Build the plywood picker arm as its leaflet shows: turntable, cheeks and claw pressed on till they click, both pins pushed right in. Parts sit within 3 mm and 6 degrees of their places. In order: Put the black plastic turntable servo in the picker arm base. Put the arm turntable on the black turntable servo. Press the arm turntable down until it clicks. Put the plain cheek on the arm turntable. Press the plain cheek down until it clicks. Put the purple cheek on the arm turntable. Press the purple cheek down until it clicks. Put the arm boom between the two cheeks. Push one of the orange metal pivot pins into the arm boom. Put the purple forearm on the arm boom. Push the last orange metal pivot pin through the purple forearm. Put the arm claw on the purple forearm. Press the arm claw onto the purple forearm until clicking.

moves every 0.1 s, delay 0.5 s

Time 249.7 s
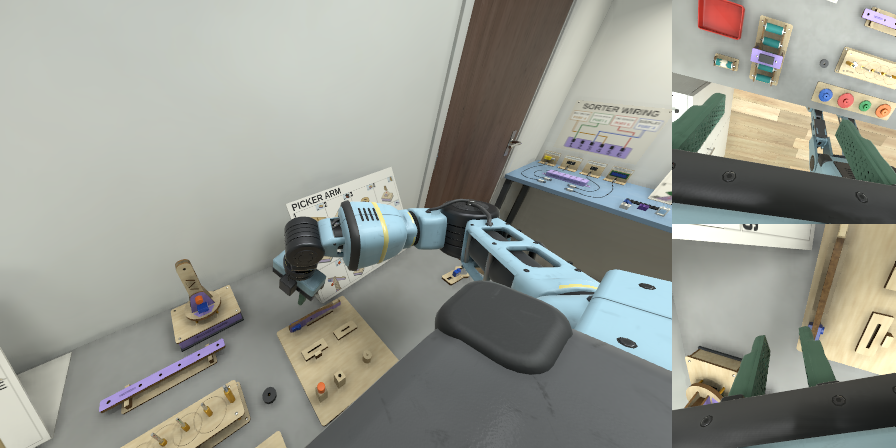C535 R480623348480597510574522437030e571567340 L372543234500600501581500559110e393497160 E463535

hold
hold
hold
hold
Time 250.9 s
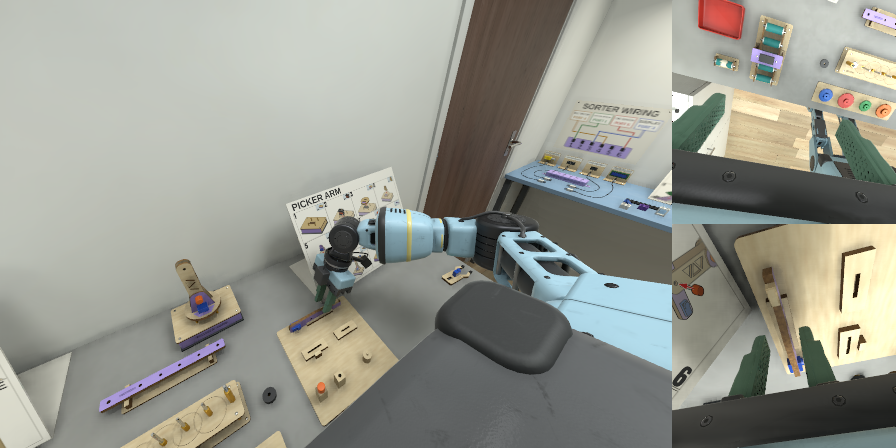C535 R492638350472594482555500416030e580572337 L372543234500600500581500559110e393497160 E463535

R500500500500500500470
R500500500
hold
hold
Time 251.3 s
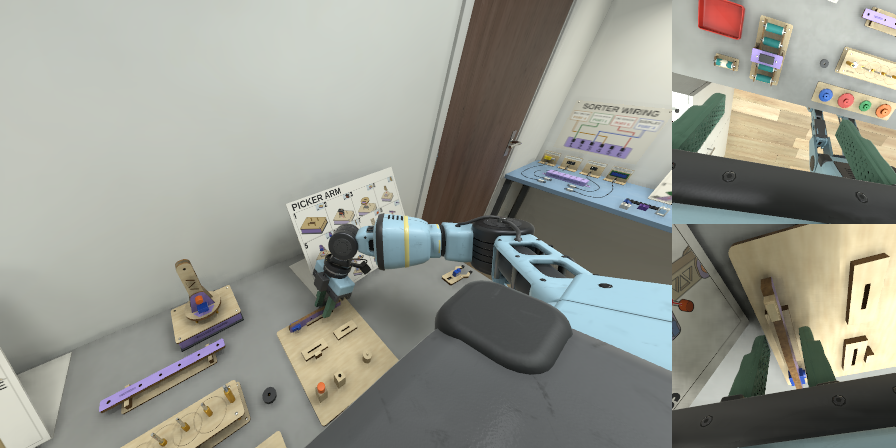C535 R491641350472594482555500416030e579574336 L372543234500600500581500559110e393497160 E463535

hold
hold
hold
hold
R500493500
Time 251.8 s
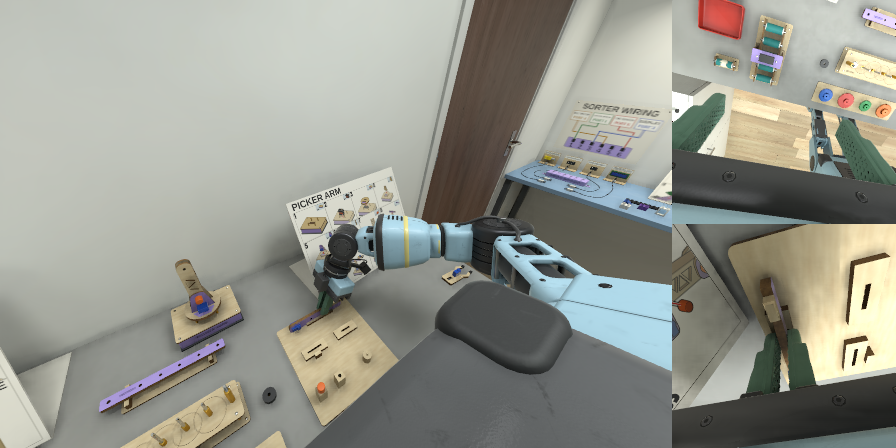C535 R491641350472594482555500416007e579574336 L372543234500600500581500559110e393497160 E463535

R499485500
R498476500
R495470500
R485465501501500501500
R474462501502500502500e482487508
R463462501502500502500e472487510
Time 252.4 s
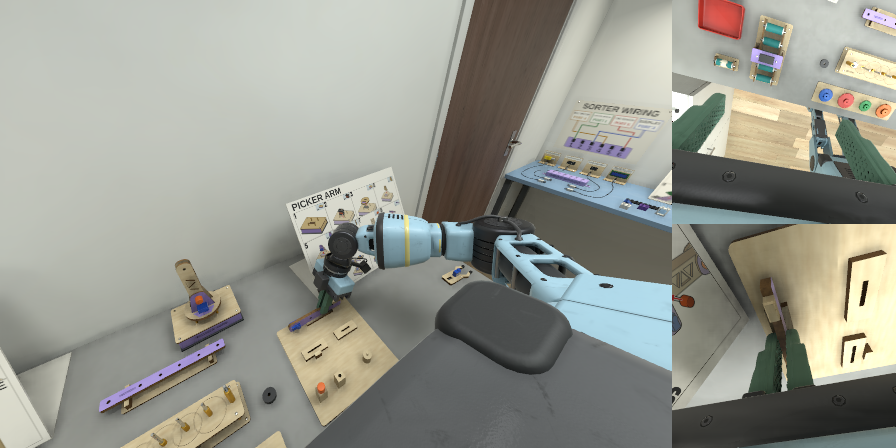C535 R491638350472594482555501416007e579573337 L372543234500600500581500559110e393497160 E463535

R456463501503499503500
R453465501504499503500
R453464501504500504500
R453464501504500503500
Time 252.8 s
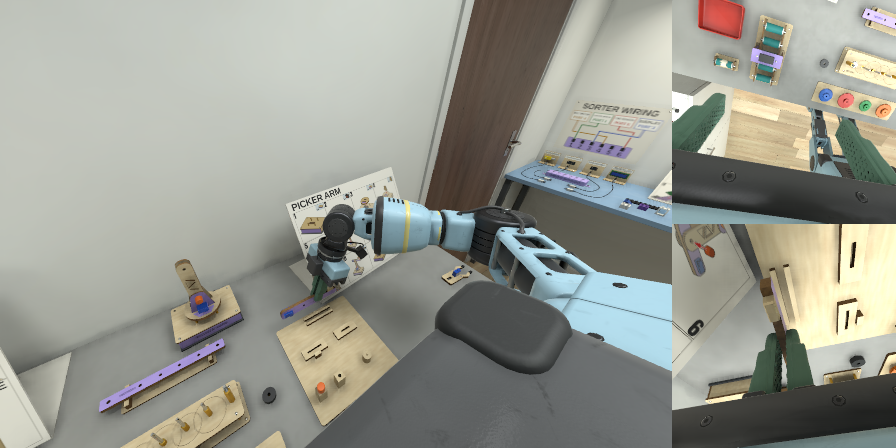C535 R484623350470594484554503416007e575568339 L372543234500600500581500559110e393497160 E463535

R454465501504500503500
R453464501504500503500
R453465501505499503500e456478496
R453465501505499503500
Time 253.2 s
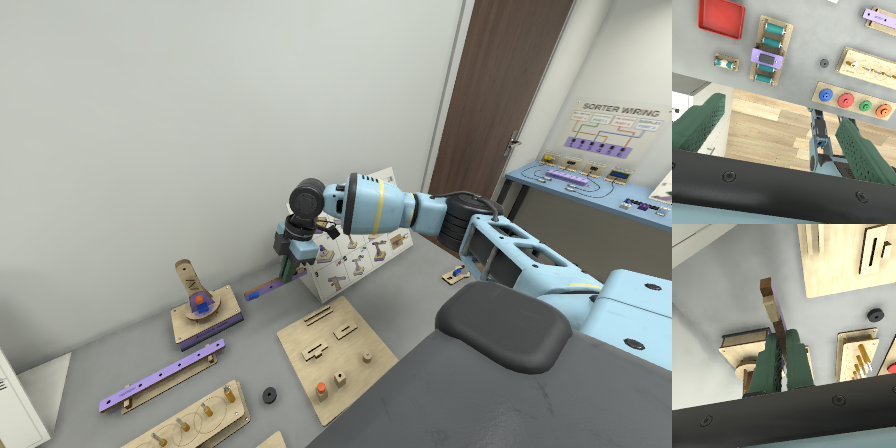C535 R462604350466593489555510417007e558563342 L372543234500600500581500559110e393497160 E463535

R454467502505500503500
R456480501505500502500
R461494501505500502500
R477507501
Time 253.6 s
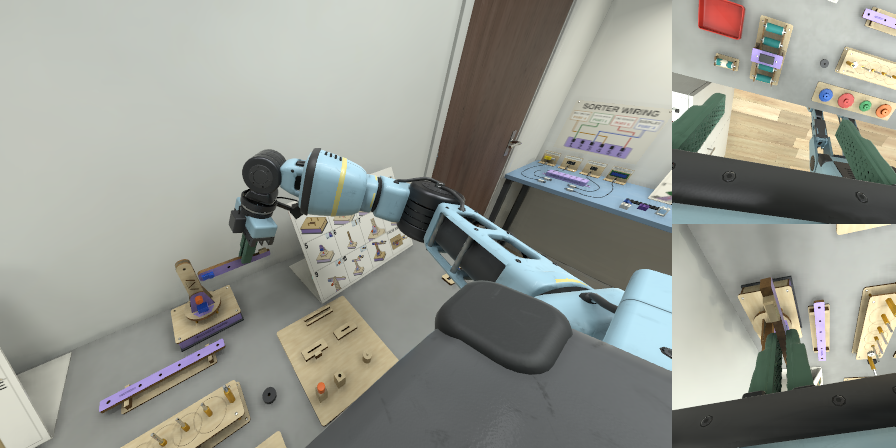C535 R441588351462592494555518419007e539555342 L372543234500600500581500559110e393497160 E463535

R493513501
R500511501
hold
hold
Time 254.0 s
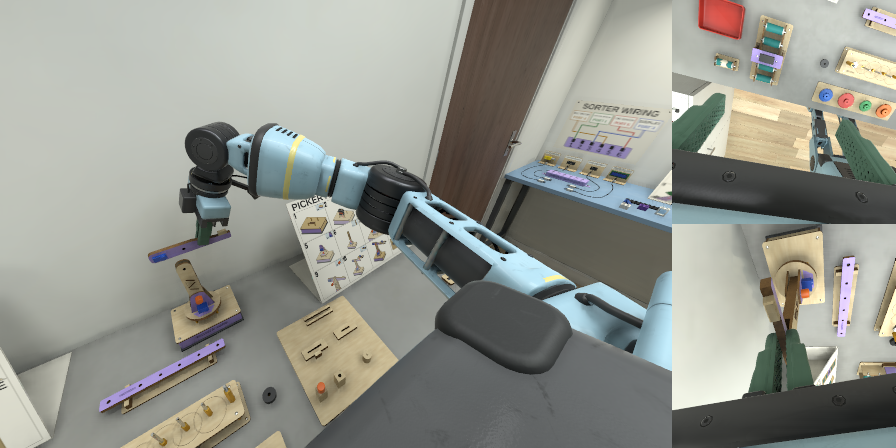C535 R424581351460592500555523420007e520549336 L372543234500600500581500559110e393497160 E463535

hold
hold
hold
R501500500
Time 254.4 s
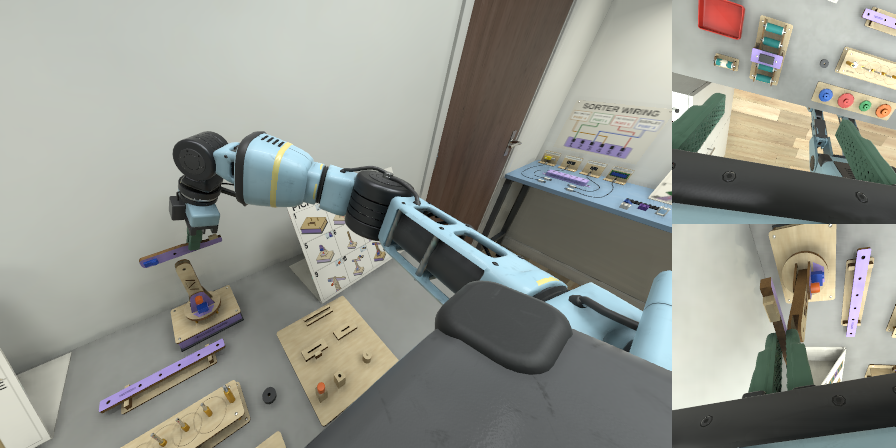C535 R422585351459591500555525420007e518551336 L372543234500600500581500559110e393497160 E463535

R501500500
hold
hold
R501502500
R502504500
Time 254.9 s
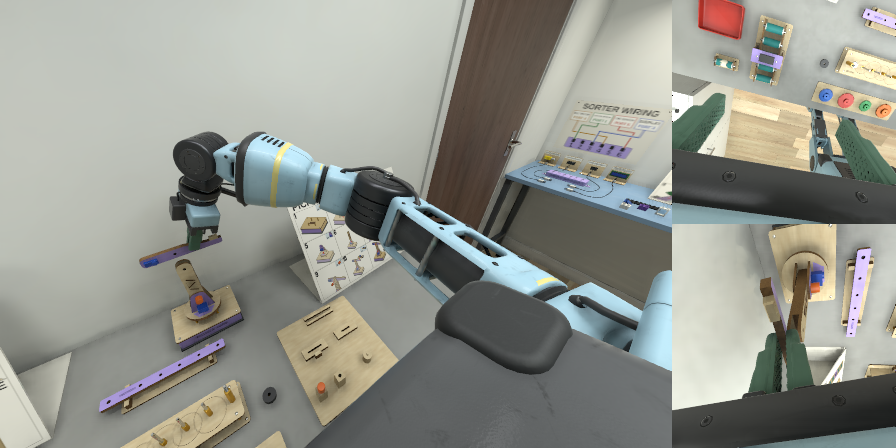C535 R422585351459591500555525420007e519551336 L372543234500600500581500559110e393497160 E463535

R502505500501500501500
R502505500
R501505501
R500504500
R501504499
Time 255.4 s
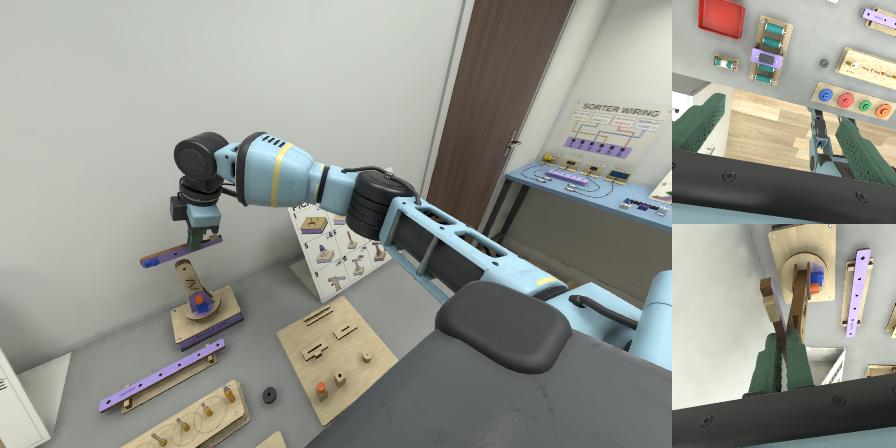C535 R423585351459591500555525420007e519551336 L372543234500600500581500559110e393497160 E463535

R502504497
R502504497499501500500
R501503499497501498500
R500503501495500496500
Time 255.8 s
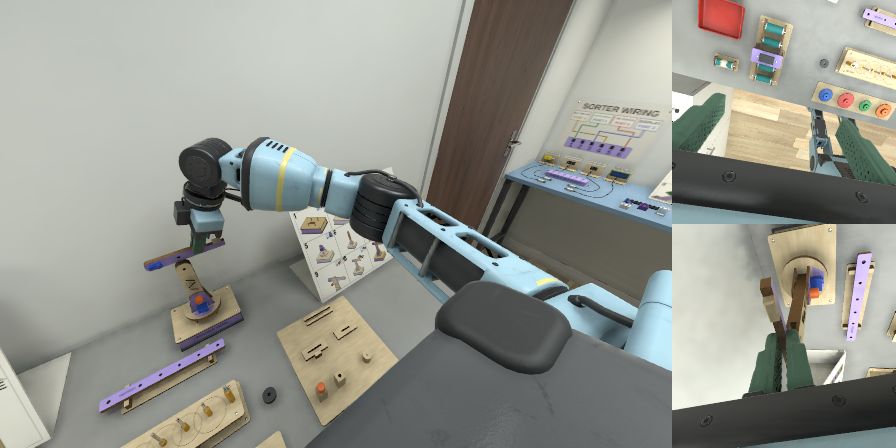C535 R423588351459591501554526420007e520553337 L372543234500600500581500559110e393497160 E463535

R498503501493499495500
R499504501493500495500
R499505501493500495500
R499505501494500495500
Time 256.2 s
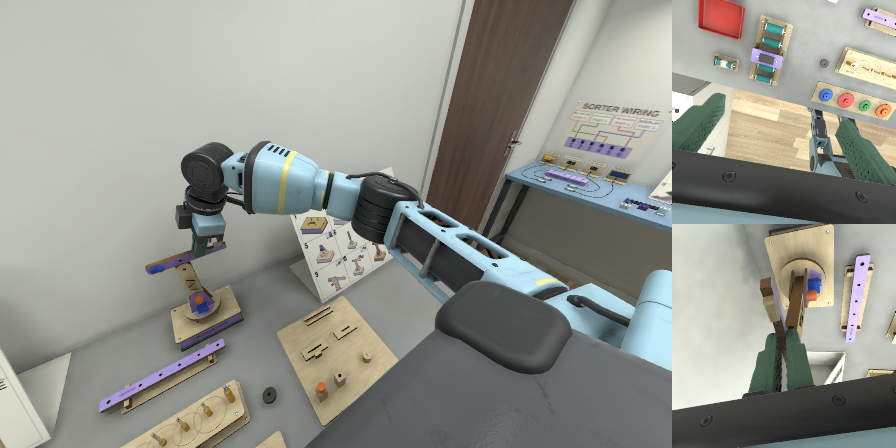C535 R424589351459591501554525419007e521554337 L372543234500600500581500559110e393497160 E463535

R499505501494500496500
R499504501495500497500
R499505500497500498500
R500505501
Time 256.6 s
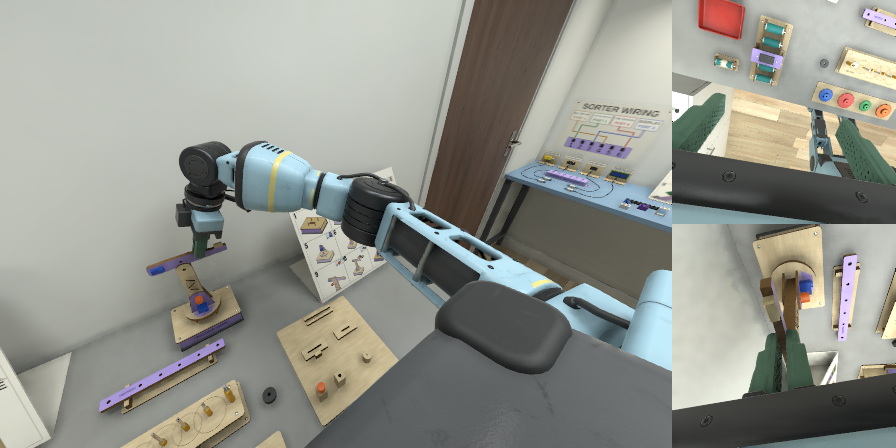C535 R424591351467594489556510418007e514553334 L372543234500600500581500559110e393497160 E463535

R500506501
R500506500
R500505500
R501503500
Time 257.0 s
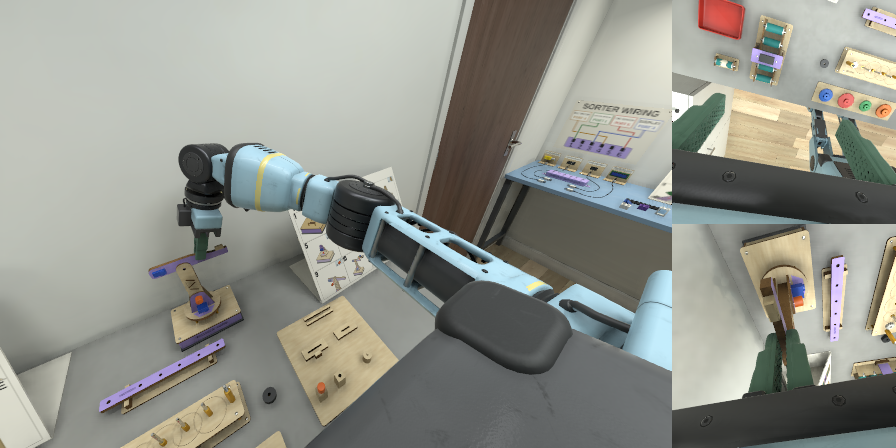C535 R423593351471594482556502417007e509553330 L372543234500600500581500559110e393497160 E463535

hold
hold
hold
R500501500500500499515
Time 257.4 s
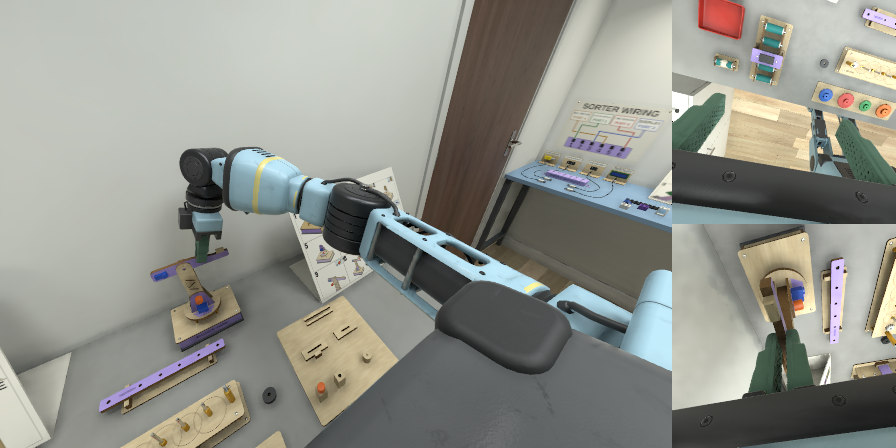C535 R423596351471594482556502417007e509554330 L372543234500600500581500559110e393497160 E463535

hold
hold
hold
R501496501
